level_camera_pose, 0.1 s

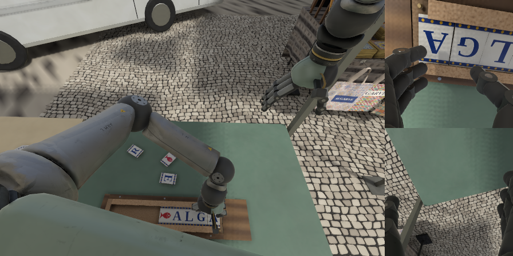R 284 357 346, 0 100 0, -97 0 24, 126, tips 0 -75 145, 23 74 147, 0 74 147, -23 74 147. L 63 748 153, 0 100 -1, -100 0 -3, 55, tips 0 37 145, 23 -36 146, 0 -35 146, -23 -35 146. Base. Head 14 53. Camera 809, 0 80 60, 100 0 0
R571589337500600500403500524126t500500500i500500500m500500500r500500500 L516687288500600499400500497055t500500500i500500500m500500500r500500500 B500500500 E500500

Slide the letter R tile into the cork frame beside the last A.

L504686297500600499401500486056t500501500 E499500
